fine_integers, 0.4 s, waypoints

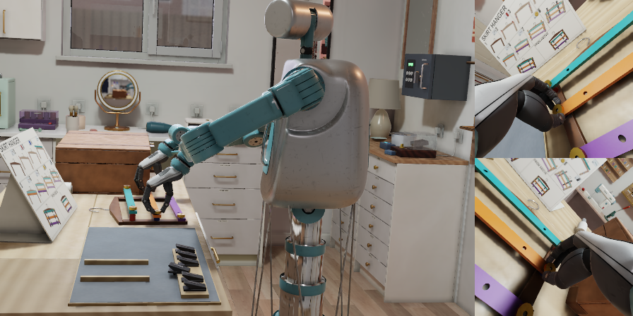R 563 -253 46, 0 0 -100, 94 35 0, 16, tips 16 32 124, 24 62 125, 6 64 125. L 463 48 47, 0 1 -100, -92 -40 -1, 17, tips 15 -32 123, 24 -64 124, 6 -64 124. Base. Camera 46 2000 530, 9 -98 -15, -99 -10 5
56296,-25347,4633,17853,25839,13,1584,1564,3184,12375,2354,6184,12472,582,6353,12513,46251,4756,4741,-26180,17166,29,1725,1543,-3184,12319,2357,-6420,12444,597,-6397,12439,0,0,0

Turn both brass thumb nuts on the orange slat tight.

56296,-25347,4633,24664,19495,-3,143,1652,4833,11828,2254,5593,12282,599,5439,12104,46251,4756,4741,-19561,24555,40,244,1542,-4146,12135,2265,-5939,12341,581,-5946,12292,8,-57,1
